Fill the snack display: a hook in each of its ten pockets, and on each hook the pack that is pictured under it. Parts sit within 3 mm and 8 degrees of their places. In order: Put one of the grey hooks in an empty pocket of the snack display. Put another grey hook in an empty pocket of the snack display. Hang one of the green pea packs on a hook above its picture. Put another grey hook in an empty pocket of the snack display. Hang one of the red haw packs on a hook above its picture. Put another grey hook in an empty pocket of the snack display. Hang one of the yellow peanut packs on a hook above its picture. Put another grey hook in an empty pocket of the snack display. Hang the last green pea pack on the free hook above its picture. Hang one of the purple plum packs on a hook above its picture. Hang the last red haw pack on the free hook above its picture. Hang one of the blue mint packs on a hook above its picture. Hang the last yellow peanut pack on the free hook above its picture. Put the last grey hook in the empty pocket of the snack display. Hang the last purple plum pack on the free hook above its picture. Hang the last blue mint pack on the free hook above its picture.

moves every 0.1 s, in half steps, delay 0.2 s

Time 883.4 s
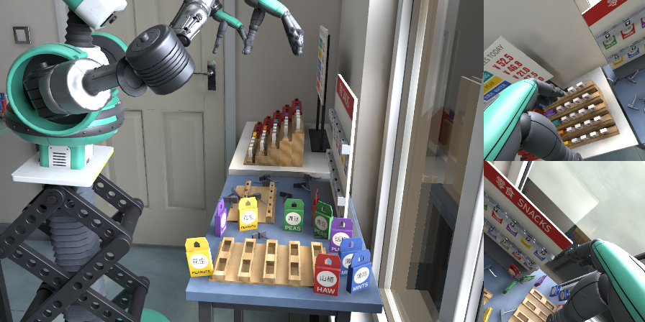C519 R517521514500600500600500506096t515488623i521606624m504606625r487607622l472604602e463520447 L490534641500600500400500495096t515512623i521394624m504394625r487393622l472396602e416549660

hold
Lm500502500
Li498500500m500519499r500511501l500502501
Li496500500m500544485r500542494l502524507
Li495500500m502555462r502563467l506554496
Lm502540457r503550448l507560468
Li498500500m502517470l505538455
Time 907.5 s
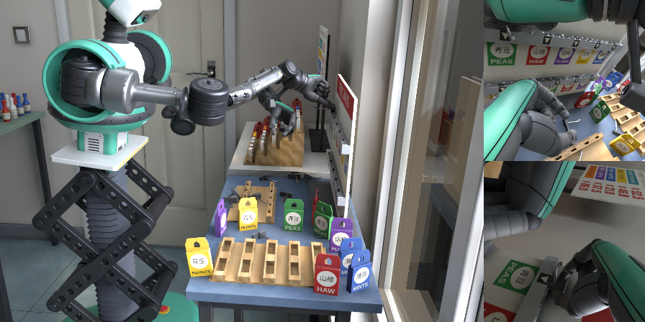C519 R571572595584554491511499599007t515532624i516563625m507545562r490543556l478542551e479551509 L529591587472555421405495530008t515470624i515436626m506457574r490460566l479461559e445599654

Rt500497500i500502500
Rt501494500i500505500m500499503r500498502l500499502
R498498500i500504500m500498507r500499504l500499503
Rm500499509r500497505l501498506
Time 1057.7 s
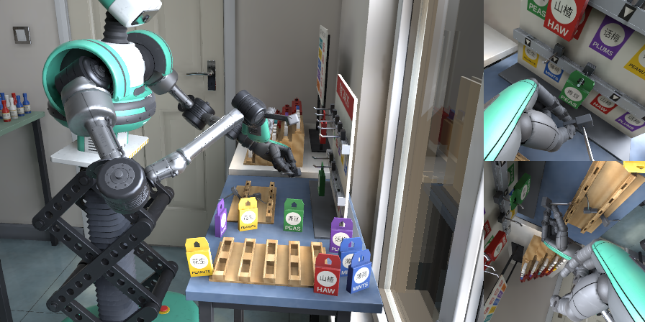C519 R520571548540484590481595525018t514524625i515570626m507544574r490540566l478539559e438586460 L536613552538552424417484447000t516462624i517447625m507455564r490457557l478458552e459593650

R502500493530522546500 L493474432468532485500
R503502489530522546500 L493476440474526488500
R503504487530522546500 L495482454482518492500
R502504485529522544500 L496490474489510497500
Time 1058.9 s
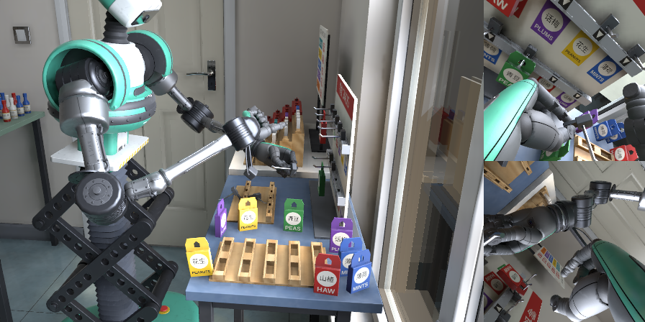C519 R523576540583499556445517582018t514524625i515570626m507544574r490540566l478539559e425594461 L534606537523528407406483472000t516463624i516446626m507456566r490458559l479460554e459595647

R504518483532516548500
R505520480532516546500
R507522478532516546500
R508526475530516546500
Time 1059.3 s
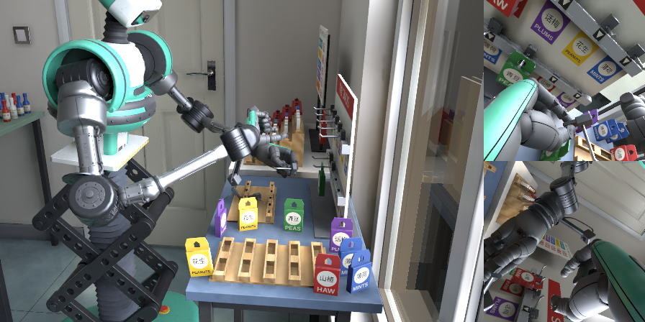C519 R524580536586516548455481587018t514524625i515570626m507544574r490540566l478539559e421595461 L534606537523528407406483472000t516462624i517446625m507456567r490458559l479460554e459595647

R509532471530516546500
R510542465529514544500
R511550460528514540500
R511548462519510528500
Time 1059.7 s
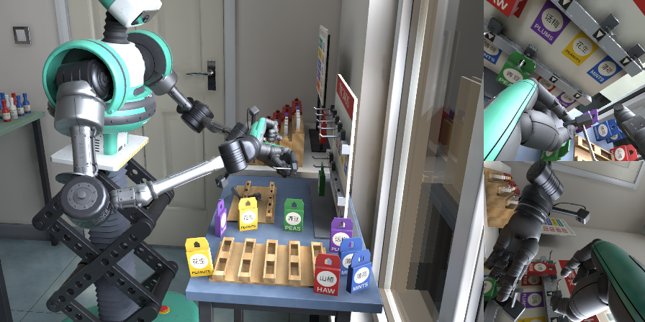C519 R526587530583534544475451584018t514524625i515570626m507544574r490540566l478539559e417595460 L534606537523528407406483472000t516462624i517446625m507456567r490458559l479460554e459595647

R509538469510506516500
R504522483
R501508494
R500500498500500500500
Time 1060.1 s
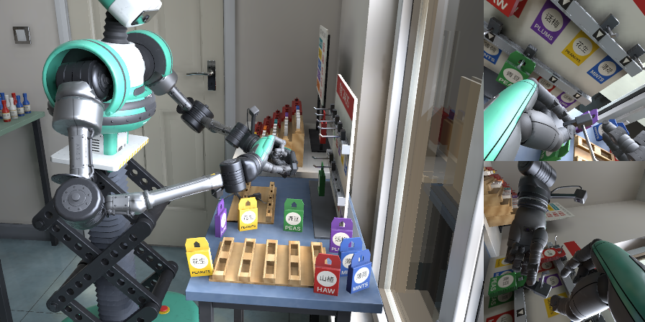C519 R528596524580541544487440579018t514524625i515570626m507544574r490540566l478539559e414596461 L534606537523528407406483472000t516462624i517446625m507456567r490458559l479460554e459595647

hold
R500500500
R501504506500504500500
R505508511501508498500
R506512517501512496500
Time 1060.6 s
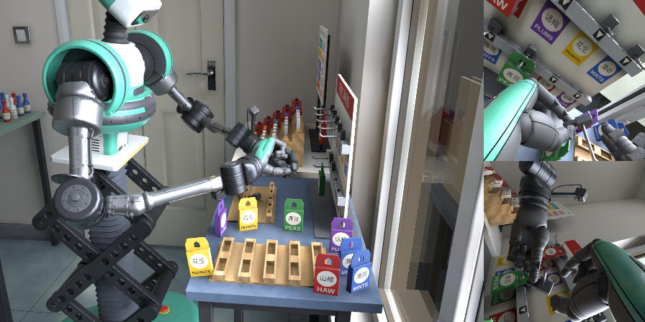C519 R528596524580541543488440579018t514524625i515570626m507544574r490540566l478539559e414597461 L534606537523528407406483472000t516462624i517446625m507456567r490458559l479460554e459595647

R507514519503514495500
R513516519501512496500
R525516519501506498500
R530512513
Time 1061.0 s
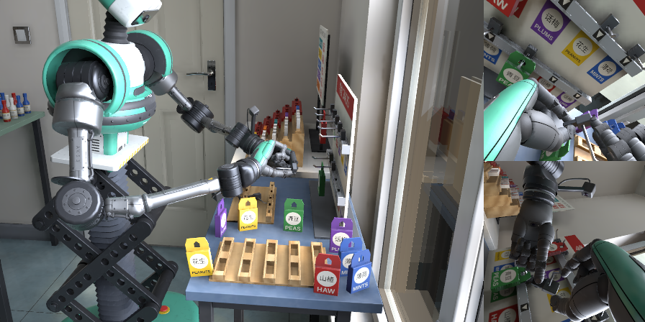C519 R531599528585538536493439579018t514524625i515570626m507544574r490540566l478539559e413600465 L534606537523528407406483472000t516462624i517446625m507456567r490458559l479460554e459595647

R518508508
hold
R498498500
hold
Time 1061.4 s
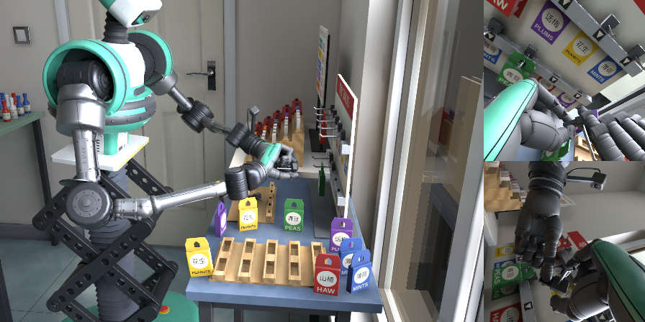C519 R534600529585537537493439579018t514524625i515570626m507544574r490540566l478539559e417601468 L534606537523528407406483472000t516462624i517446625m507456567r490458559l479460554e459595647

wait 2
Rt500507500i500494500
Rt501512500i501488500
Rt501505499i501496499
Rt501510497i501491497m500500498r500500498l500500499
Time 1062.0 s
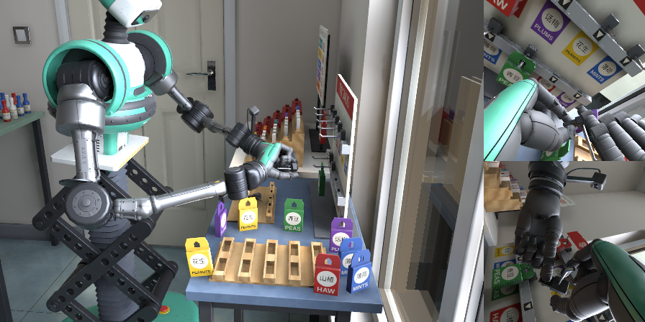C519 R534600529585537536493439579013t515527625i515567626m507543574r490540566l478539559e416601468 L534606537523528407406483472000t516462624i517446625m507456567r490458559l479460554e459595647

Rt502514495i502487495m500500497r500500497l501500497
Rt501515496i502486496m500500497
Rm500500497r500500497l501501497
Rm500500497r500500497
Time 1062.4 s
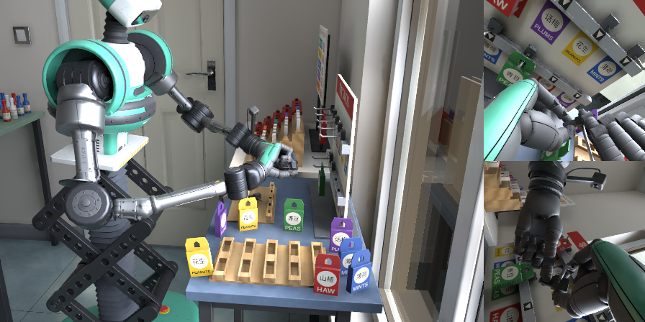C519 R534600529585537536493439579006t515532624i516562625m507544572r490540563l479539557e416601468 L534606537523528407406483472000t516462624i517446625m507456567r490458559l479460554e459595647

Rm500500497l500500498
Rm500500497r500500497l500500498
hold
Rm500500497r499501497l500501498 Li500503499m500500501r500500501
Lt500499500i500501500r500500501
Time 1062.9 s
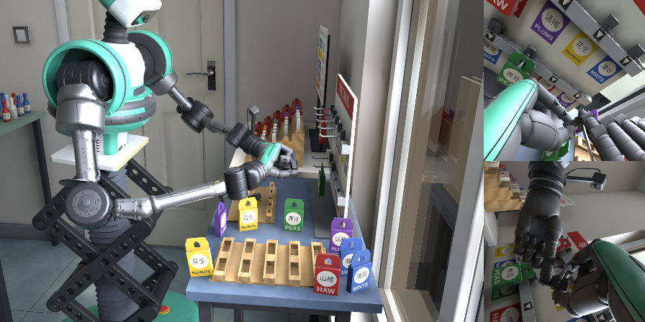C519 R534600529585537536493439579006t515532624i516562625m507544567r491540559l479540553e416601468 L534606537523528407406483472000t516462624i517446625m507456567r490458559l479460554e459595647

Rm500500497l500501498 Lt500501500i500499500m500500499r500500499
Lt500502500i500499500m500500499r500500499
Rm500501498r500501499l500501499 L500500500t500502500i500498500
Lt500503500i500497500
Lt500505500i499493500m500500501r500500501l500500501
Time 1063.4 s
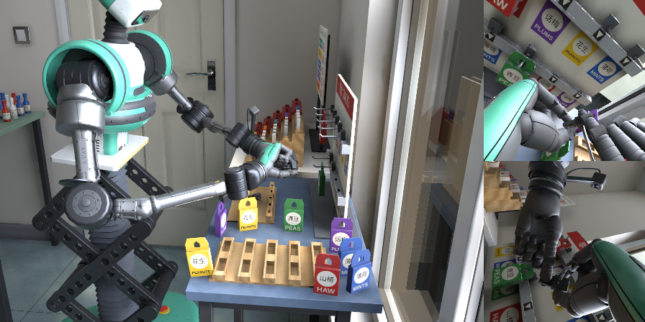C519 R534600529585537537493439579006t515533624i516562625m507544563r490541557l478541551e416601468 L534606537523528407406483472000t515464624i516444626m507456567r490458559l479460554e459595647

Rr500502499 Lm500501503r500502503l500501502
Li499495500m500501504r500501505l501502503
Lm500501504l501501503
L499498502t500501500m500501503r500500502
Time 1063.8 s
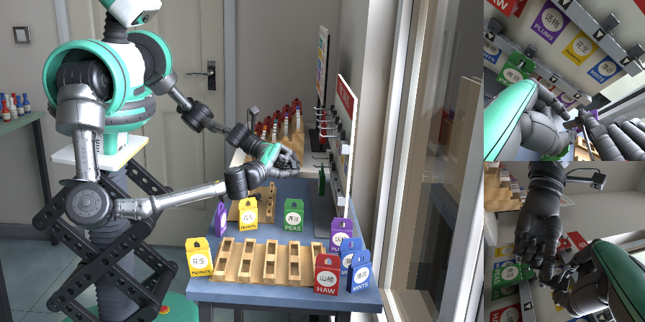C519 R534600529585537536493439579006t515533624i516562625m507545563r490543556l478542551e416601468 L534606537523528407406483472007t515469624i516438626m507456569r490460562l479461556e459595647

L495494520500500498500m499500502r500500502l500500501
L491484539502502493500m499500502l500500501
L490464558506506482500l500500501e486470561
L489442571511510469500e483458574
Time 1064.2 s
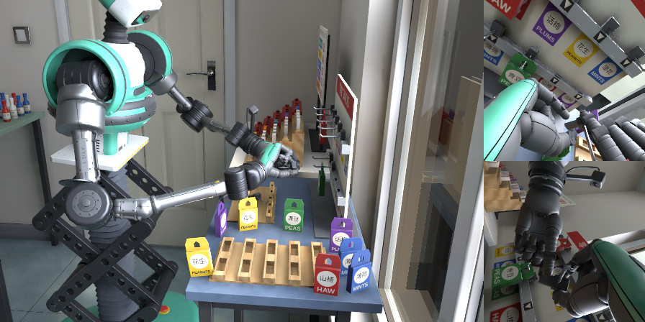C519 R534600529585537537493439579006t515533624i516562625m507545563r490543556l478542551e416601468 L533605540523528407405485472008t515470624i515437626m506457573r490460565l479461558e457594651

L490430575512512458500m500499501e476452578
R500496500 L490428575515514451500
R501480504501508496500 L489428571514516449500
R505462511504518491500 L491430570514516449500
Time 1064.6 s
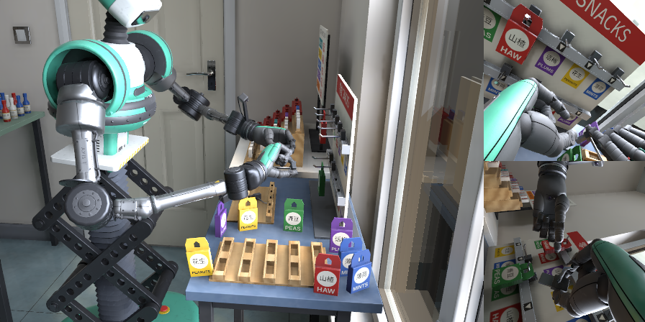C519 R534600529585537537493439579006t515533624i516562625m507545563r490543556l478542551e416601468 L531592555524531408403513479009t515470624i515437626m506456574r490459566l479461559e453585666

R512448534506528484500 L490430568514516449500
R521444551507534480500e508522539 L491432564515516451500
R521458551501528485500e527500508 L491448548511512462500
R514468548496516491500t503514496 L495466530508508475500
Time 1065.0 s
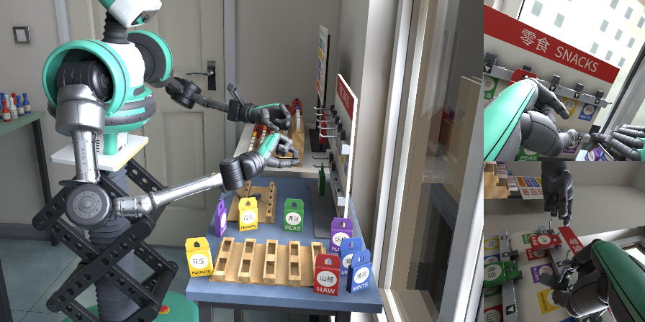C519 R537591534593528523500437577006t515533624i516562625m507545563r490543556l478542551e417603471 L528578568525532409412547493009t515470624i515437626m506456574r490459566l479461559e444578676

R508478541491508496500e583408410 L498476517504506484500
R506490525490508500500e589390408 L499476515503504487500
R511500510486512503500e572406439 L498476517502504485500
R509498520486510503500 L496478517504504484500
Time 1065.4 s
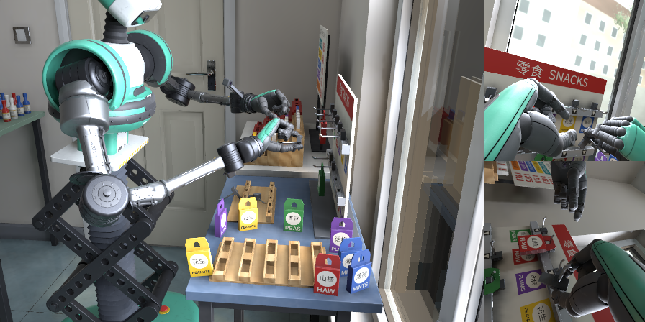C519 R539586542596525512505440580006t516533624i516562625m507545563r490543556l478542551e430589459 L527571573525533409420560500009t515470624i515437626m506456574r490459566l479461559e439578678

R511492534484508502500 L493470522504506483500
R516496564472508505500 L489450531508508475500
R519504594458508506500 L486432536510510467500
R518514615450502506500 L487432532509510469500
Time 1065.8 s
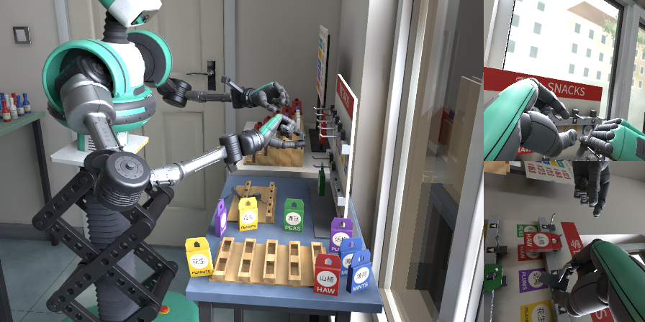C519 R542586548596527502512450586006t516533624i516562625m507545563r490543556l478542551e443579458 L526565578525534409428570506009t515470624i515437626m506456574r490459566l479461559e436579678

R516524622450496508500t500513496e609442582 L491450521505506480500
R518528623456494507500e597448600 L494472510503504489500
R522530624463494507500
R536536623470494505500 L500498500
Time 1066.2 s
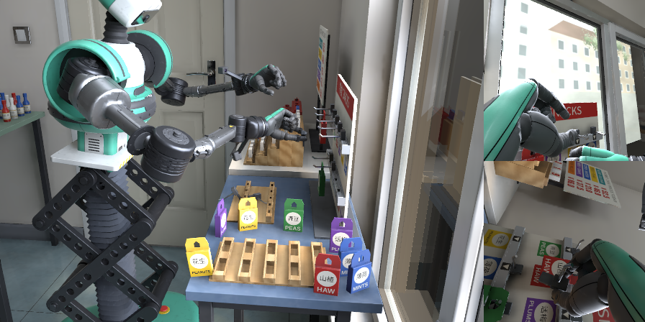C519 R546590571595530492514482597006t516533624i516562625m507545563r490543556l478542551e465568474 L524554582527534410441580513009t515470624i515437626m506456574r490459566l479461559e434577679

R553540615479496505500
R574540585486496503500
R585534553492498502500
R575526521
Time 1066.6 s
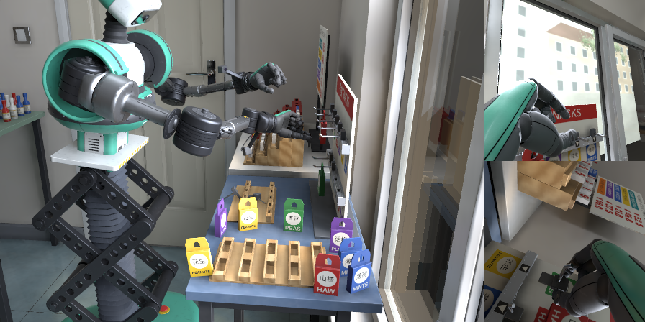C519 R557598593594531489512500599006t515533624i516562625m507545563r490543556l478542551e475565499 L524554582526534410442580513009t515470624i515437626m506456574r490459566l479461559e434578679

R553516506
R529506499
hold
R500500500
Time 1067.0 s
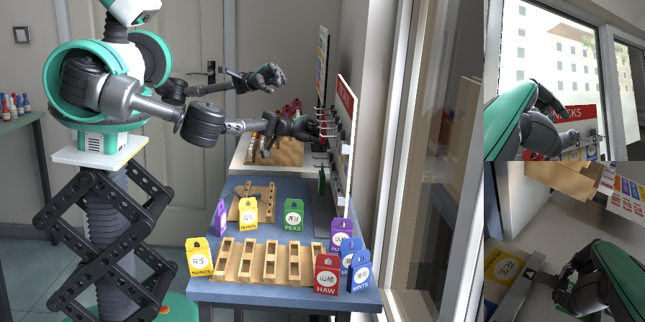C519 R569602595594531489512501599006t515533624i516562625m507545563r490543556l478542551e476565509 L524554582526534410442580513009t515470624i515437626m506456574r490459566l479461559e434578679

hold
hold
R504500499502498501500
R507500496504498501500
R509500496504500501500
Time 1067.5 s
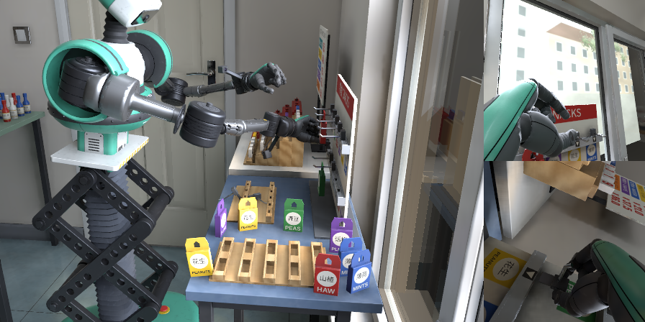C519 R569602595594532490511500599006t515533624i516562625m507545563r490543556l478542551e475565509 L524554582526534410442580513009t515470624i515437626m506456574r490459566l479461559e434578679

R509502496506500501500
R510502498
R508504498
R504504501
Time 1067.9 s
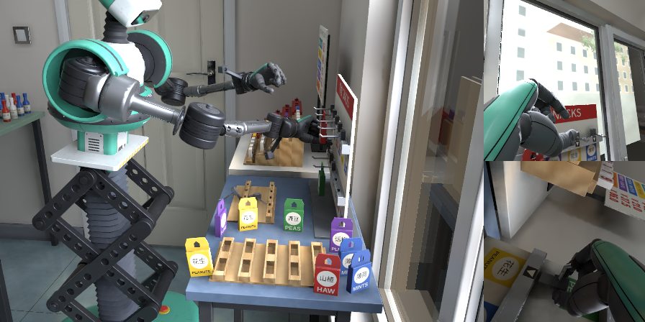C519 R571602594594533491511497599006t515533624i516562625m507545563r490543556l478542551e475567509 L524554582526534410442580513009t515470624i515437626m506456574r490459566l479461559e434578679

R500508500
R500510500
R500512500
R498512500
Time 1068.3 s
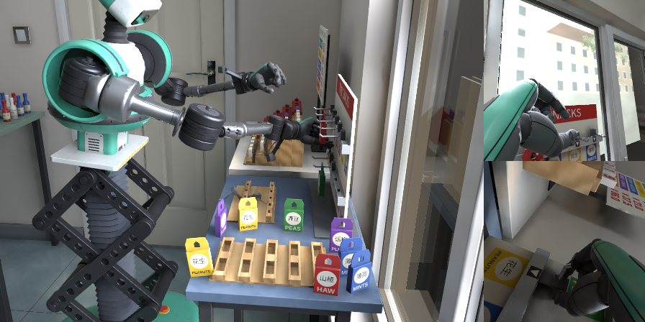C519 R572604594594532491511497599006t515533624i516562625m507545563r490543556l478542551e475568510 L524554582526534410442580513009t515470624i515437626m506456574r490459566l479461559e434578679

R498512500
R500512500
R500512500
R500510498e500500502
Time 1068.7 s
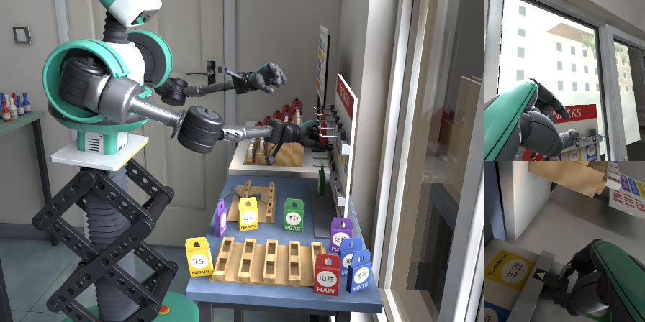C519 R572607595594533491510497599006t515533624i516562625m507545563r490543556l478542551e474570511 L524554582526534410442580513009t515470624i515437626m506456574r490459566l479461559e434578679

R500510500
hold
hold
R500500498500500502500
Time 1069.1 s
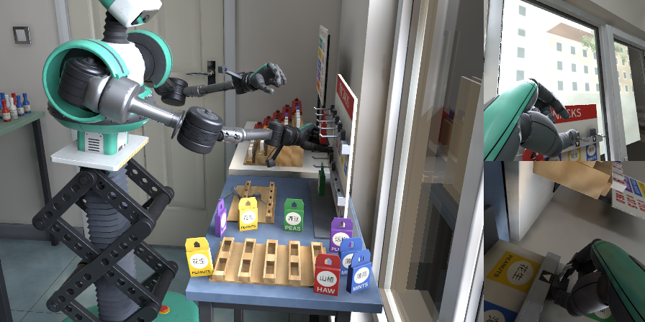C519 R572608594594532491510497599006t515533624i516562625m507545563r490543556l478542551e474570512 L524554582526534410442580513009t515470624i515437626m506456574r490459566l479461559e434578679

hold
hold
Rt502512496i502488496
Rt501505499i501494499
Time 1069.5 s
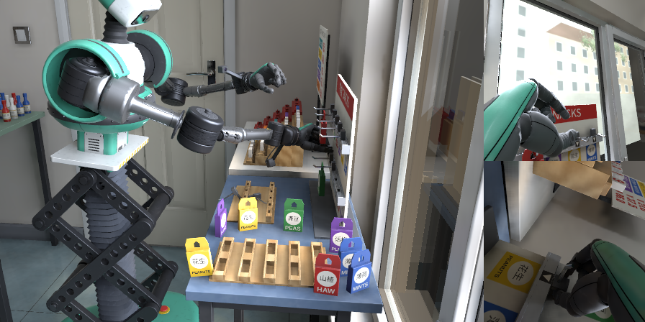C519 R572608594594533491510497599006t515533624i516563625m507545563r490543556l478542551e474570511 L524554582526534410442580513009t515470624i515437626m506456574r490459566l479461559e434578679

Rt500499500i500501500
hold
Rt500499500i500501500
R500500500t500498500i500502500
Rt500496500i500504500
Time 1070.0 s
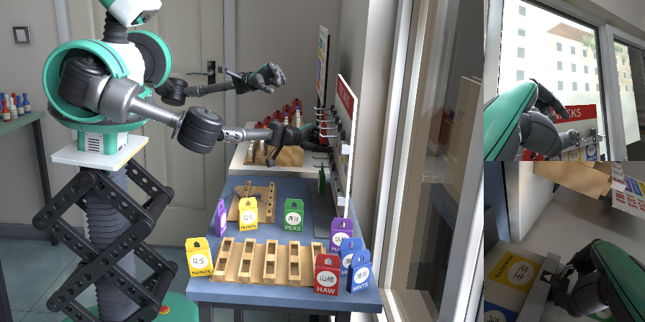C519 R572608594594533491511497599009t515531624i516565625m507545563r490543556l478542551e474570511 L524554582526534410442580513009t515470624i515437626m506456574r490459566l479461559e434578679

Rt501493500i500506500m500499505r500498504l501498502
Rt500495500i499503500m500499506l500499503
Rt500497500m500500506r500498507l501498506
Rm499500506r500500504
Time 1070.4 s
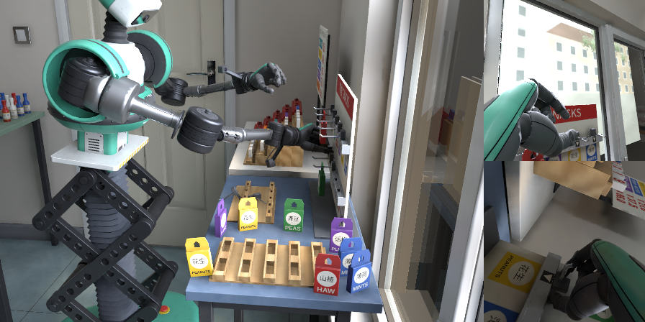C519 R572609594594533491511497599017t515525624i515570626m507544567r490542559l478540553e474570511 L524554582526534410442580513009t515470624i515437626m506456574r490459566l479461559e434578679

R486494501m499500502r500500504l500500502
R468486504502502501500m500500502l500500502
R444476497509506510500m500500502r500500502
R423468490517512520500
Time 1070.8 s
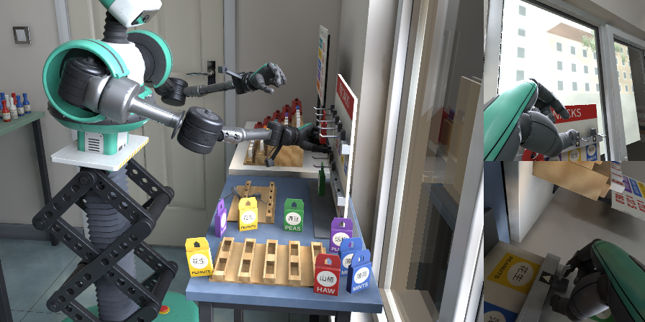C519 R568607595594534491511496599017t515524624i515570626m506544571r490541564l478540558e474570509 L524554582526534410442580513009t515470624i515437626m506456574r490459566l479461559e434578679

R415466472522516530500m500500502r500499501l500500501
R416466453527518535500m500500502r500499501l500500501
R426470436528520538500e488492417
R437474427530522540500e482492418
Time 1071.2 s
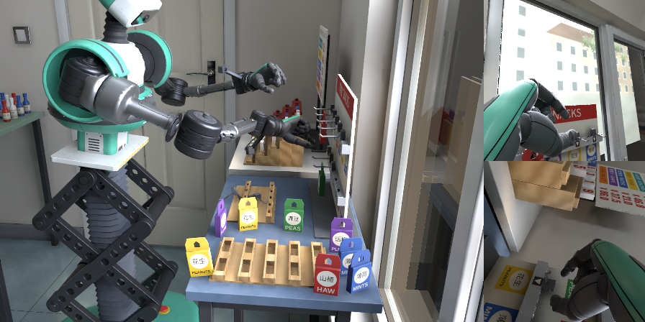C519 R553602590585551489522485596017t515524624i515570626m506543574r490540565l478539559e473569495 L524554582526534410442580513009t515470624i515437626m506456574r490459566l479461559e434578679

R446478423528522540500e476492419
R451482419530522540500e470494421
R455484416530522540500e464494422
R459490415531522542500
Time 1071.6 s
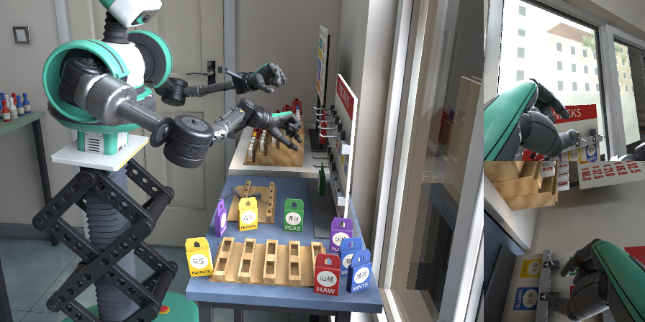C519 R539598573564576492543472586017t515524624i515570626m506543574r490540566l478539559e468568479 L524554582526534410442580513009t515470624i515437626m506456574r490459566l479461559e434578679

R459494417531522542500
R459500417531522542500
R459504417531522542500
R461510417531522542500
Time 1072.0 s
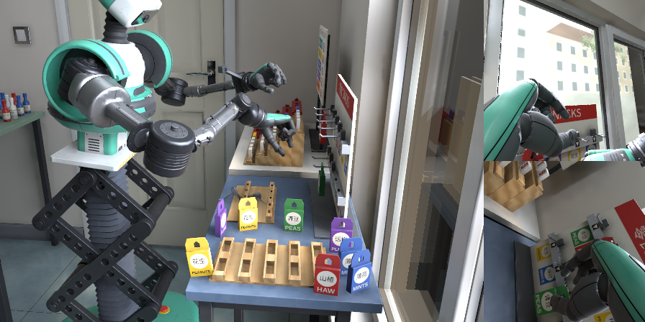C519 R530597559544590501561470573017t515524624i515570626m506543574r490540566l478539559e459567464 L524554582526534410442580513009t515470624i515437626m506456574r490459566l479461559e434578679

R459516417531522542500
R459520415530522540500e431478437
R459526415530522540500
R459530415530520540500
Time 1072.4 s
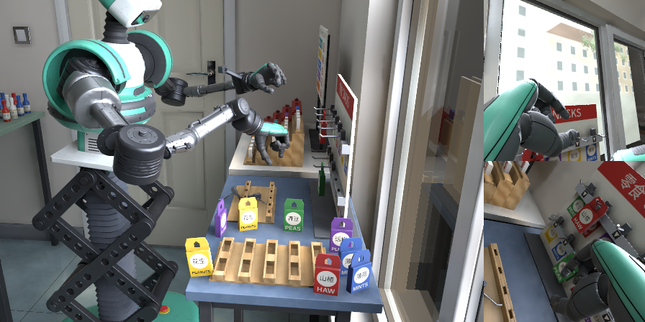C519 R521601543519597517578475557017t515524624i515570626m506543574r490540566l478539559e445565451 L524554582526534410442580513009t515470624i515437626m506456574r490459566l479461559e434578679

R458536414530520540500
R458542414530520540500
R460552419528520536500
R464560429525518533500
